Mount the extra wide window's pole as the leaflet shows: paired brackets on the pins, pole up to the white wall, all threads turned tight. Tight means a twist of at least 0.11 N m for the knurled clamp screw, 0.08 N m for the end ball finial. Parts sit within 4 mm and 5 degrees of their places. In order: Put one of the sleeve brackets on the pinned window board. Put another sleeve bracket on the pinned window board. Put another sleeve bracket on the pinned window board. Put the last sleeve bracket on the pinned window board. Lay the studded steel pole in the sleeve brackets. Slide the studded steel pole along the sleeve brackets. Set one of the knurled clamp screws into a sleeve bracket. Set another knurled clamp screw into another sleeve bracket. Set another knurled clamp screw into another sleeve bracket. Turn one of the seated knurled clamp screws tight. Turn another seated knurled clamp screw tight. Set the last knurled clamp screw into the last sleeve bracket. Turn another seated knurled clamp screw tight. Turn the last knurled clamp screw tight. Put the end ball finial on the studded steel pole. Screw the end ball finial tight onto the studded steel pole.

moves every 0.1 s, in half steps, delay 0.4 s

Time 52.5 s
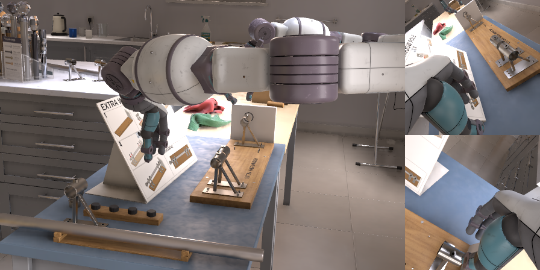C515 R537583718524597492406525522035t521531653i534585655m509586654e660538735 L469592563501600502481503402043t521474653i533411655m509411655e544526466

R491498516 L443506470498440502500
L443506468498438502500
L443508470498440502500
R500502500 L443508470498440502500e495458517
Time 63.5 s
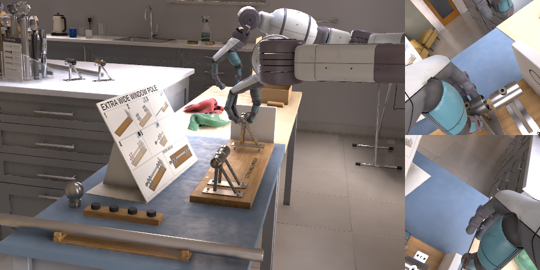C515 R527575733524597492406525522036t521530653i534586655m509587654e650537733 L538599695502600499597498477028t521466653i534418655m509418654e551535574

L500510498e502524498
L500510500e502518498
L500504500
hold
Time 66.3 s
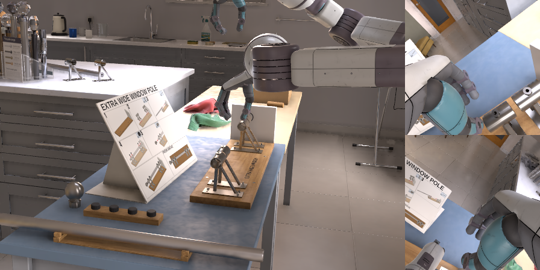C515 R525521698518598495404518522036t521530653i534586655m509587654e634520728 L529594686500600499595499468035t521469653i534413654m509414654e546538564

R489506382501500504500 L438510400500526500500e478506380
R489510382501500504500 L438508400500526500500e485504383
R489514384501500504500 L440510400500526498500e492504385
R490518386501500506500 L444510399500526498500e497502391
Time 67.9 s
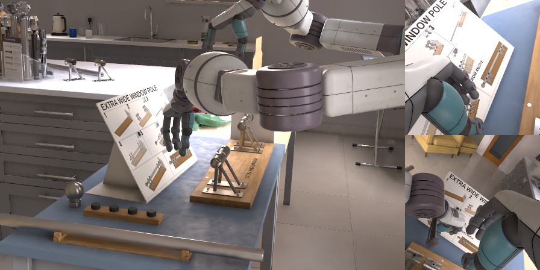C515 R517542607504600500403504523036t521530653i534586655m509587654e592522699 L483602604499600500549500413036t521470653i534414654m509413655e540540479

R501574494 L459514394500526498500e519516464
R500572500 L461516394500526500500e518516468
R500574500 L462516391500526500500e517516472
R498572500 L464516389498526500500e512514479
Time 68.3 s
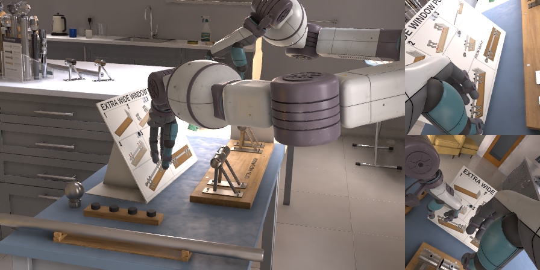C515 R516559598501600501403501524036t521530653i534586655m509587654e587531694 L474604581499600500532501405036t521470653i534414654m509413655e545543466

R500572502 L466516388498526500500e511510484
R500568502 L471520394498524498500e508510488
R500560502 L473520395498524498500e507508493
R502548500 L477522394498524498500e504510497
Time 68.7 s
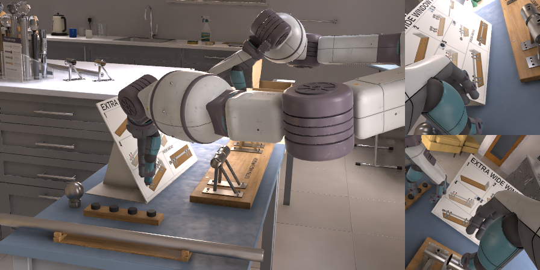C515 R516574598501600500403501524036t521530653i534586655m509587654e588539694 L466607559499600501514501401036t521470653i534414654m509413655e549546459

R500528500 L480522390500526500500e502504498
L489526394498524500500
R500504500 L494526405498522500500
L499522431498516498500
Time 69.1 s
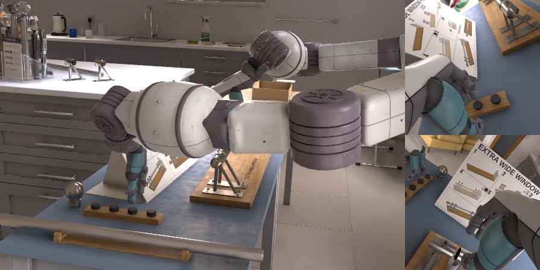C515 R516588598501600500403501524036t521530653i534586655m509587654e590546695 L460611537499600501497501400036t521470653i534414654m509413655e552549455

L502516457498510498500
L502508481
hold
L500498500498502500500
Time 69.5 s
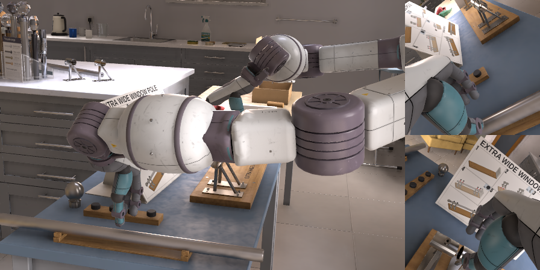C515 R516590598501600500403501524036t521530653i534586655m509587654e591548695 L458615518499600502482501402036t521470653i534414654m509413655e553550454

hold
hold
hold
hold
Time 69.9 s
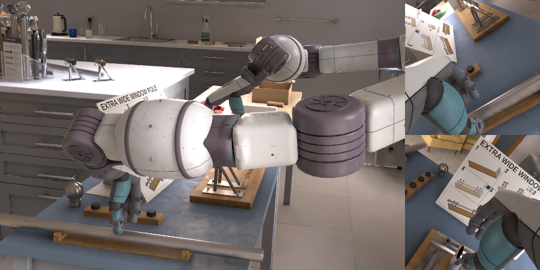C515 R516590598501600500403501524036t521530653i534586655m509587654e591548695 L459617512499600501477501403036t521470653i534414654m509413655e553551454

L498502500
hold
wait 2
L500508500
L500516500
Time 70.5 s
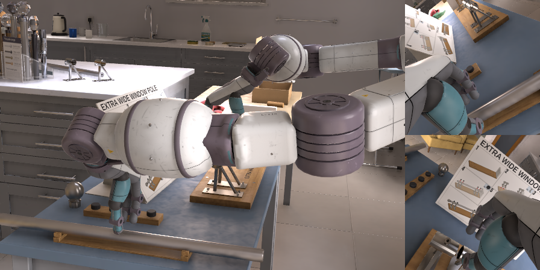C515 R516590598501600500403501524036t521530653i534586655m509587654e591548695 L459617512499600501477500403036t521470653i534414654m509413655e553551454

L500526502500498500500
L500528500e500506502
L502526500
L500520500t500499500i500501500m500502500
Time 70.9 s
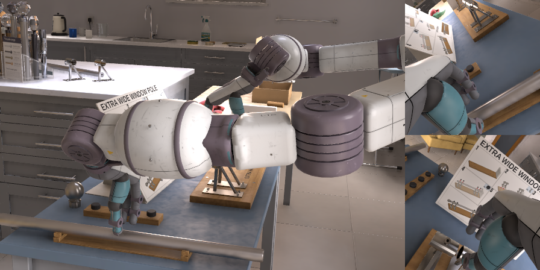C515 R516590598501600500403501524036t521530653i534586655m509587654e591548695 L459619512499600501477500403036t521470653i534414654m509413655e553551454

L500512500t500495500i500504500m500505500
Lm500505500
Lt500496500i500504500m500505500
Lt500496500i500504500m500505500
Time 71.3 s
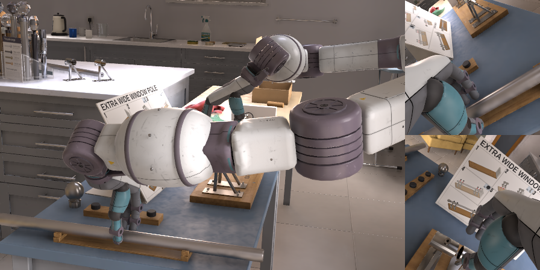C515 R516590598501600500403501524036t521530653i534586655m509587654e591548695 L459624512499600501478500403036t521470653i534414654m509413655e553553455

Lt500501500i500504500m500505500
Li500504500m500501500
Lt500496499i499501500m500502499
Lt501484496i499504498m500506497
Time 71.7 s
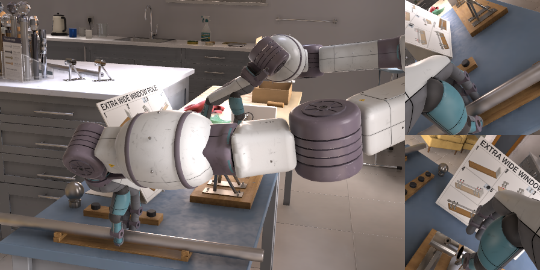C515 R516590598501600500403501524036t521530653i534586655m509587654e591548695 L459625512499600501478500403027t521466653i534418654m509419655e553554456

Lt502475493i498508497m499510496
Lt503474492i499511496m499512495
L500496502
L500490502
L500480500
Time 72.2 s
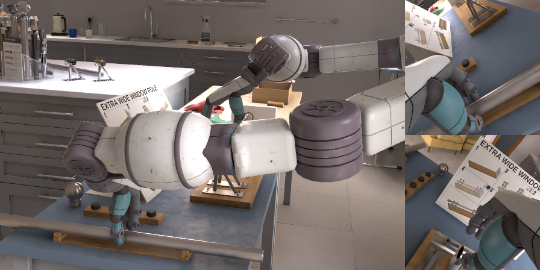C515 R516590598501600500403501524036t521530653i534586655m509587654e591548695 L459625512499600501478500403023t521464653i533421654m509421654e553554456

L500468500
L500464500
L500464502
L500478500
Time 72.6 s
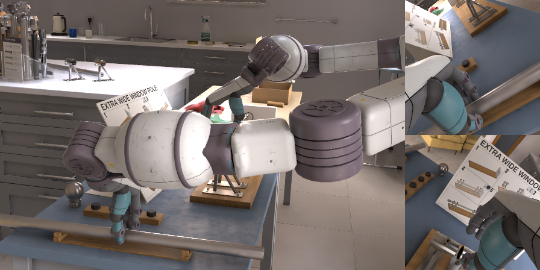C515 R516590598501600500403501524036t521530653i534586655m509587654e591548695 L459624512499600500478500403022t522463653i534421654m509421654e553554455

L500490500
hold
hold
L504492499500494500500
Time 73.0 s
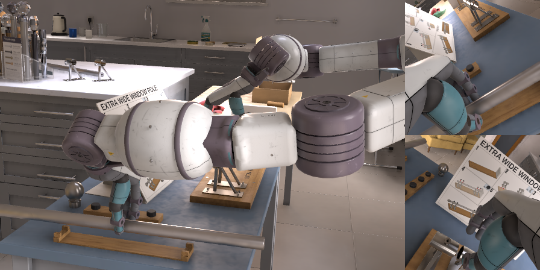C515 R516590598501600500403501524036t521530653i534586655m509587654e591548695 L459618512499600501478500403022t522463653i534421654m509421654e553551454

L508484498500486500500
L513472493500474500500e525484452
L517464491500464500500e535478438
L524460485500456500500e550474423
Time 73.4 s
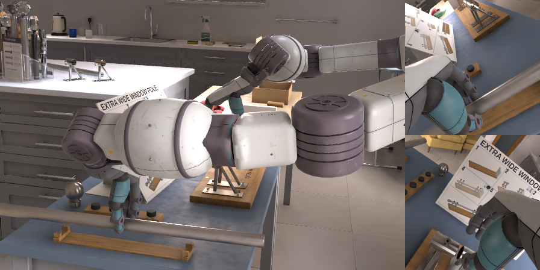C515 R516590598501600500403501524036t521530653i534586655m509587654e591548695 L458617512499600501478500402022t522463653i534421654m509421654e553551454

L529460484502450500500e556476420
L533462481502448502500e561474419
L535464481502450502500e563472425
L539468478502450500500e564472430
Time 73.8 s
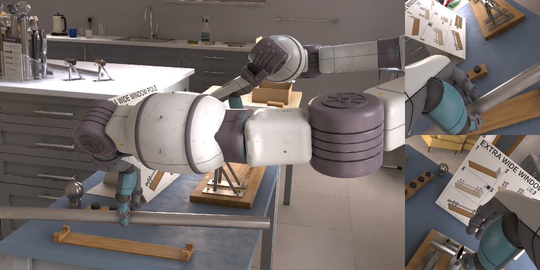C515 R516590598501600500403501524036t521530653i534586655m509587654e591548695 L461612511500600500498500400022t522463653i534421654m509421654e558548446

L540470478502450500500e561468437
L542474477502450500500
L544478477500450500500
L542480477500450500500
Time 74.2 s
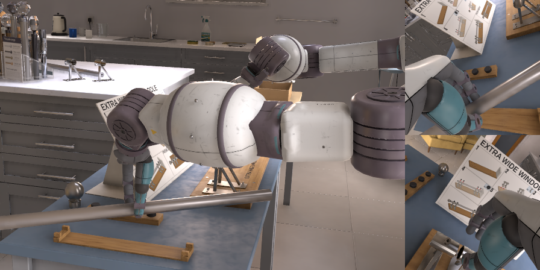C515 R516590598501600500403501524036t521530653i534586655m509587654e591548695 L468605507499600500533500406022t522463653i534421654m509421654e570543430

L542486477502450500500
L542492477502452500500
L542496477500452500500
L543502479500452500500
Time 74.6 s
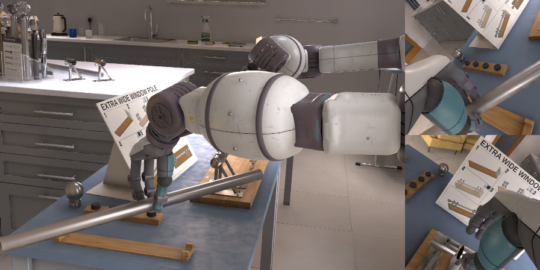C515 R516590598501600500403501524036t521530653i534586655m509587654e591548695 L477601502500600500565500424022t522463653i534421654m509421654e582537418

L539508482500454500500
L531512492500462500500
L525512503500470500500
L518508517500482500500
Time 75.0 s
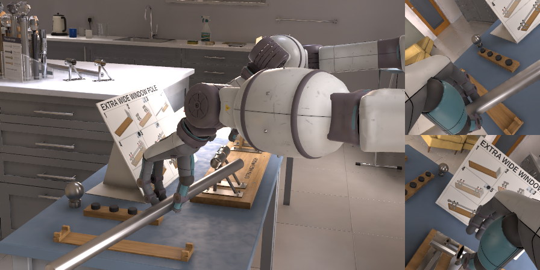C515 R516590598501600500403501524036t521530653i534586655m509587654e591548695 L485600498500600501587501450022t522463653i534421654m509421654e593534411

L511502524
L507500523
L503498516500500498500
L502498508
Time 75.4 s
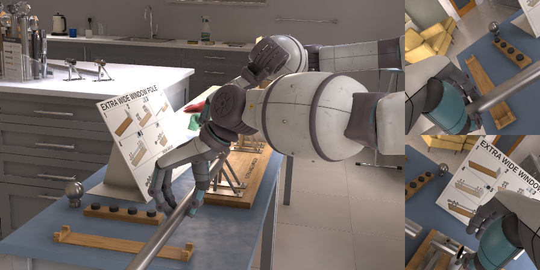C515 R516590598501600500403501524036t521530653i534586655m509587654e591548695 L492603497499600501597501474022t522463653i534421654m509421654e598534408

hold
Lt501476492i498511497m499512495
hold
hold
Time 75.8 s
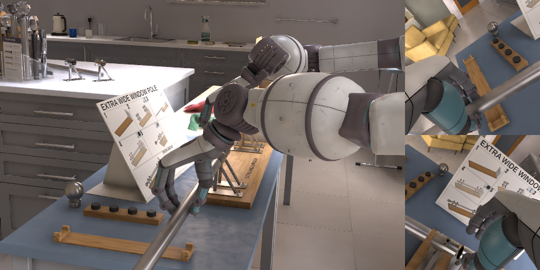C515 R516590598501600500403501524036t521530653i534586655m509587654e591548695 L493603501500600501597501475022t522463653i534421654m509421654e596535409

L501496504496498501500
L502494508494498501500
hold
hold
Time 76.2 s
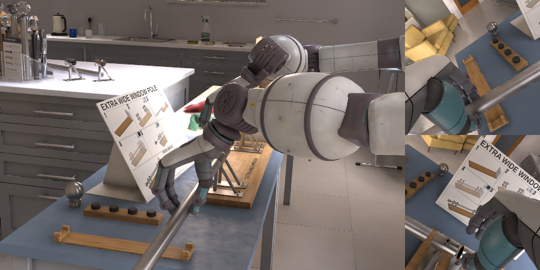C515 R516590598501600500403501524036t521530653i534586655m509587654e591548695 L493603501500600501597500475022t521463653i533421654m509421654e596535409

hold
L502498502502500500500
L503498506
hold
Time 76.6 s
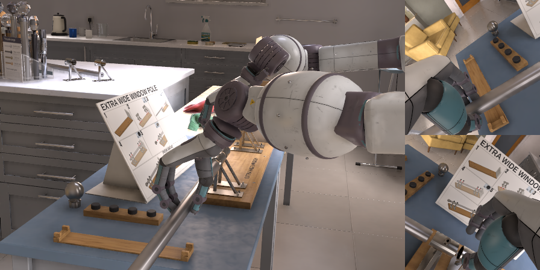C515 R516590598501600500403501524036t521530653i534586655m509587654e591548695 L493603502499600498597500476022t521463653i533421654m509421654e595535410

hold
hold
L501498504
L499496506
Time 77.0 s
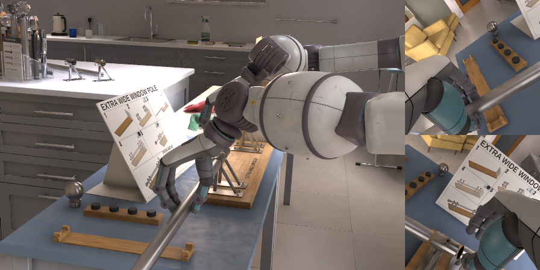C515 R516590598501600500403501524036t521530653i534586655m509587654e591548695 L493603502500600499597500476022t521463653i533421654m509421654e595535410

L500496510
L502496510
Le498494500
hold
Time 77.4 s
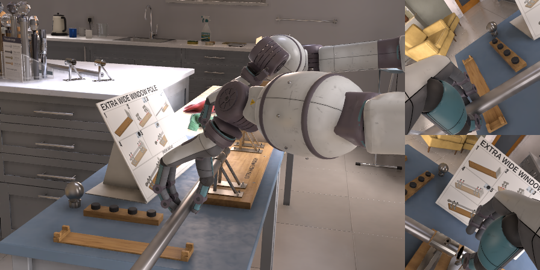C515 R516590598501600500403501524036t521530653i534586655m509587654e591548695 L493603503500600499597500476022t521463653i533421654m509421654e594535410

hold
hold
hold
L500498500
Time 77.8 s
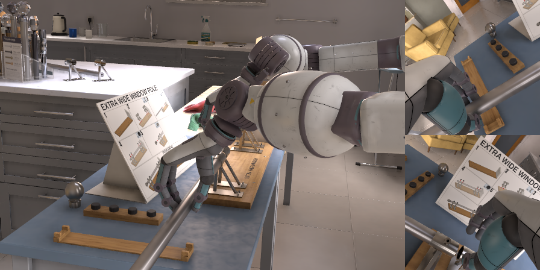C515 R516590598501600500403501524036t521530653i534586655m509587654e591548695 L493602505500600499597500476022t521463653i533421654m509421654e593535411

L501498504
L502498508
L505498517
L508498529
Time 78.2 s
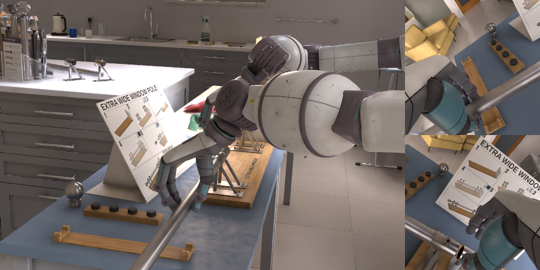C515 R516590598501600500403501524036t521530653i534586655m509587654e591548695 L493602504500600499597500476022t521463653i533421654m509421654e593535411

L510498539
L510498543
L510498543
L510498541502498500500
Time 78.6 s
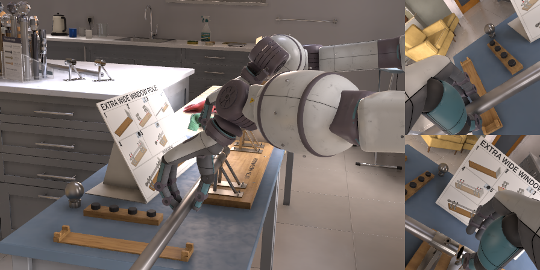C515 R516590598501600500403501524036t521530653i534586655m509587654e591548695 L494603507500600499597500476022t521463653i533421654m509421654e593535411

L509498535
L507498523
L503496514
Le494492503
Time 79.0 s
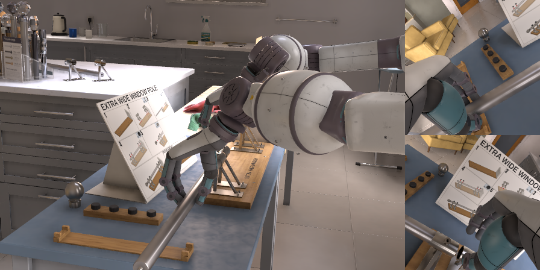C515 R516590598501600500403501524036t521530653i534586655m509587654e591548695 L496603514500600499597500476022t521463653i533421654m509421654e588537414

hold
hold
hold
L501498504
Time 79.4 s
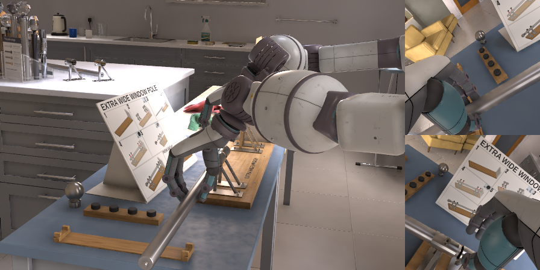C515 R516590598501600500403501524036t521530653i534586655m509587654e591548695 L497603520500600500597500477022t521463653i533421654m509421654e585538416

L502498510
L505498513
L505498513
hold
hold
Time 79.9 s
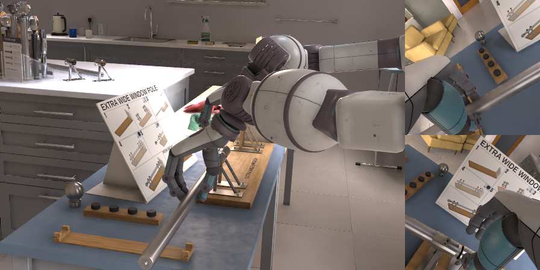C515 R516590598501600500403501524036t521530653i534586655m509587654e591548695 L497603520500600500597500477022t521463653i533421654m509421654e585537416

hold
hold
R504502511 L502496508
R507502527 L503496518
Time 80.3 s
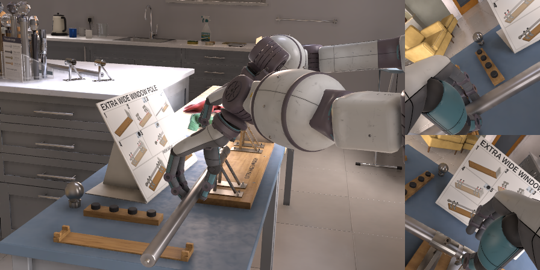C515 R516590598501600500403501524036t521530653i534586655m509587654e591548695 L498603522500600500597500477022t521463653i533421654m509421654e583538417

R512504553 L509496535
R519508574 L514498550
R524514593 L516498560
R526516601e583496569 L517498564
R523518597e584494567 L517498566
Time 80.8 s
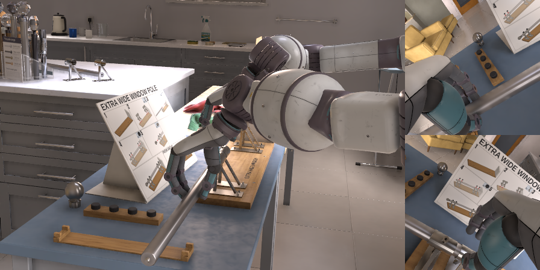C515 R517591599501600501403501524036t521530653i534586655m509587654e592548697 L498603523500600500597500477022t521463653i533421654m509421654e583538418

R521518586e576494554 L517498568e457508543
R516516562 L517498568e457508543
R510510539 L517496566e458508545
R505508517500500500500 L517498566e459514549
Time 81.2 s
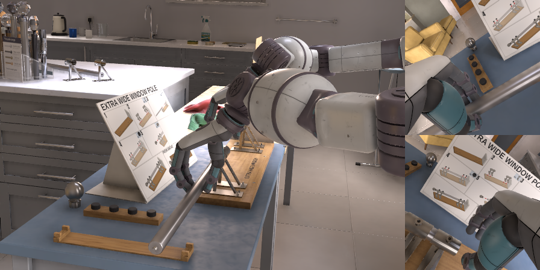C515 R521593618501600500403501524036t521530653i534586655m509587654e606549709 L500603535500600500597500477022t521463653i533421654m509421654e576541424

L515496566e459512551
L515496566e460510555
R500500500 L517498564e463510552
L516496562e467510549
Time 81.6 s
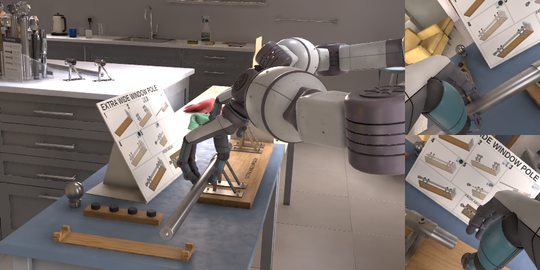C515 R525596631501600500403501524036t521530653i534586655m509587654e618548718 L504603549500600500597500477022t521463653i533421654m509421654e567543433

L515496556e470508545
L510498541e478506535
L507498523e488506521
L504498509e494500509
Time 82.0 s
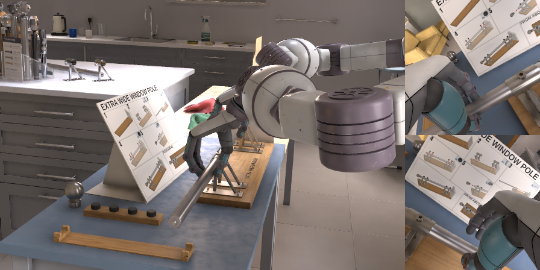C515 R525597632501600500403501524036t521530653i534586655m509587654e619548718 L507603562500600500597500477022t521463653i533421654m509421654e559545443

L503498504
hold
hold
L500498500
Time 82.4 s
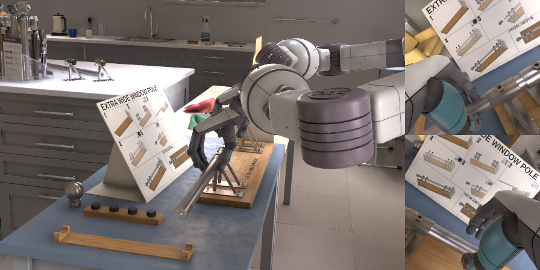C515 R525597632501600500403501524036t521530653i534586655m509587654e619548718 L509603571500600500597500477022t521463653i533421654m509421654e554547450

hold
hold
hold
R502500502
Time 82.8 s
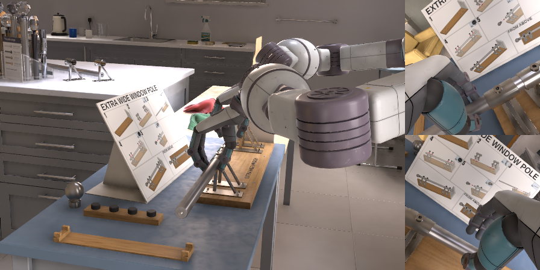C515 R525597632501600500403501524036t521530653i534586655m509587654e619548718 L509603572500600500597500477022t521463653i533421654m509421654e554547451

hold
hold
R500500500
R500508500
R498520498
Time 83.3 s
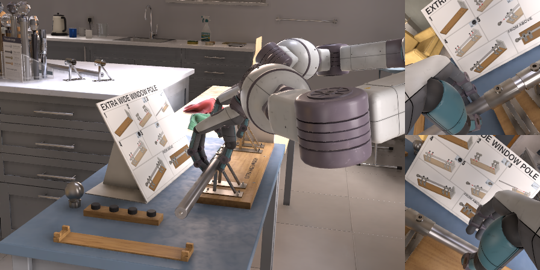C515 R525597632501600500403501524036t521530653i534586655m509587654e619548718 L509603572500600500597500477022t521463653i533421654m509421654e554547451

R498530498
R498536498
R498530500t500503500i500496500m500497500
Rt500504500i500495500m500495500
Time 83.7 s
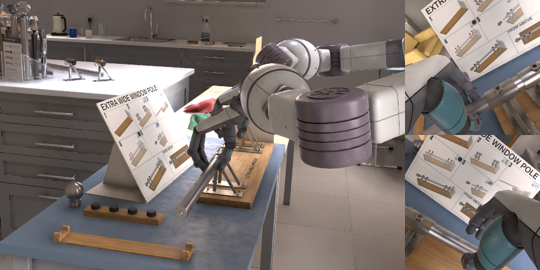C515 R525598632501600500403501524036t521530653i534586655m509587654e619549718 L509603572500600500597500477022t521463653i533421654m509421654e554547451

Rt500504500i500495500
Rt500504500i500494500m500495500
Rt500503500i500494500m500495500
R500500500t500503500i500497500m500495500
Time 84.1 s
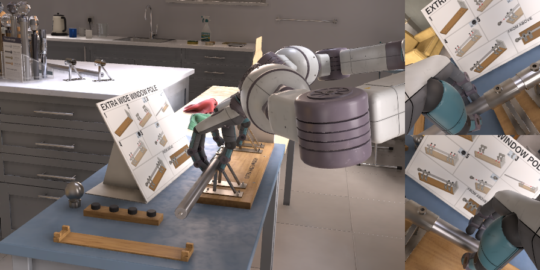C515 R524604632501600500403501524035t521530653i534586655m509586654e619552718 L509603572500600500597500477022t521463653i533421654m509421654e554547451

Rt500499500m500499500
Rt501510497i499495498m500497498
Rt502519495i498490497m499493497
Rt502527492i498487496m499489496
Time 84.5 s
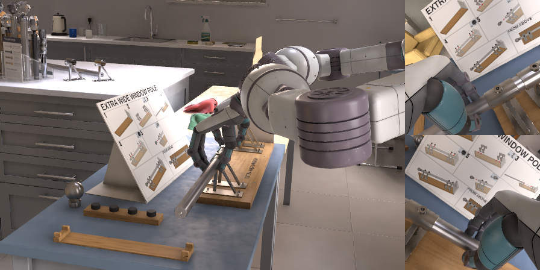C515 R524604632501600500403501524025t521534653i534579655m509580654e619552718 L509603572500600500597500477022t521463653i533421654m509421654e554547451

Rm499489496
Ri498486495
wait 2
L500500500t501488497i500506498m500507497
Lt500499500i500501500m500501500
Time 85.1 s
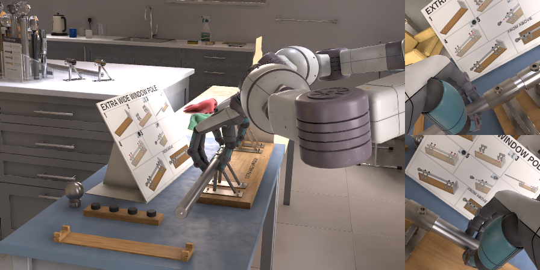C515 R524604632501600500403501524022t521536653i534578655m509578654e619552718 L509603572500600500597500477022t521463653i533421654m509421654e554547451

Lt500501500i500499500m500499500
hold
Lt500500499i500499500m500499500
L502496500i500499500m500499500
L500486500t500504500i500495500m500495500
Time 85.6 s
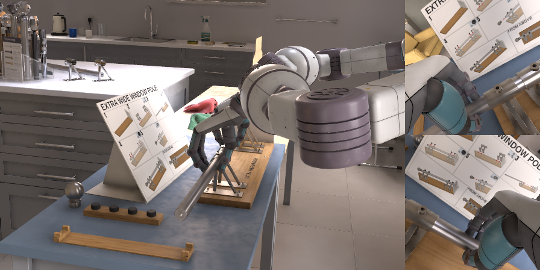C515 R524604632501600500403501524021t521536653i534578654m509578654e619552718 L509603572500600500597500477024t521465653i534421654m509421655e554547451

L500474498t500505500i500493500m500493499
R502500508 L499456496t500504501i500495500m500495500
R505500517e514490509 L498444490i500499500m500498500
R509500537e530486519 L494442479
R514500552e546484528 L492454469m500501500
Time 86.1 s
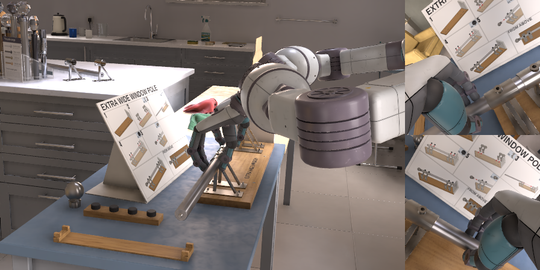C515 R524604632501600500403501524021t521536653i534578654m509578654e619552718 L509602572500600500597500477028t521466652i534418654m509418655e554547451

R517502564 L494472469
R517500568 L495486476
R516500570 L497496486
R515500568
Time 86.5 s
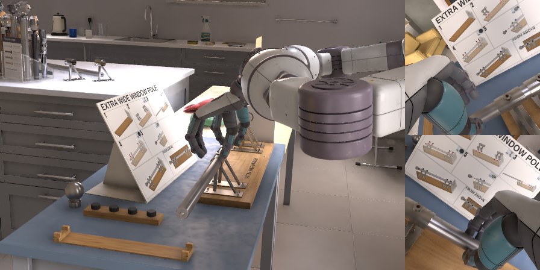C515 R525604635501600500403501523021t521536653i534578654m509578654e622551720 L509592569500600500597500477037t521470653i534414654m509413655e554542449

R517500568
R517500568e558480523
R517500566e553478520
R514498558
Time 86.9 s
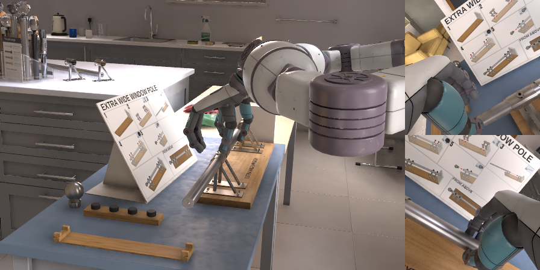C515 R528604649501600500403501524021t521536653i534578654m509578654e634548726 L508588564500600500597500477036t521470653i533414654m509414655e557540444

R510498543
R507500527
hold
R501498504
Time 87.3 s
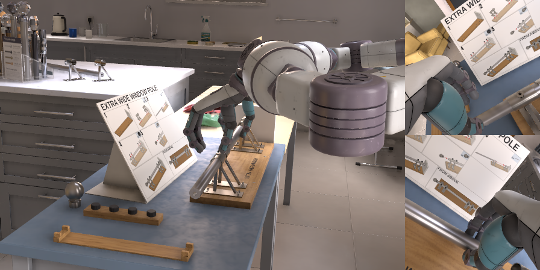C515 R531604661501600500403501524021t521536653i534578654m509578654e645545730 L508588564500600500597500477036t521470653i533414654m509414655e557540444

R500498500
hold
R500500500
R501500504
